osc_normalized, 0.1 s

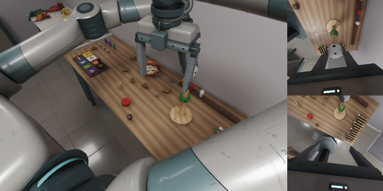R 428 -182 498, 0 0 -100, 0 -100 0, 128. L 685 -195 368, -12 -35 -93, 95 -32 0, 58. Base. Camera 113 -325 803, 56 38 -74, 52 -85 -5

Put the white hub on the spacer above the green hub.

[0.001, 0.003, 0.000, 0.000, 0.000, 0.000, -1.00, 0.002, 0.003, -0.004, 0.000, 0.000, 0.000, 0.26, 0.000, 0.000, 0.000]
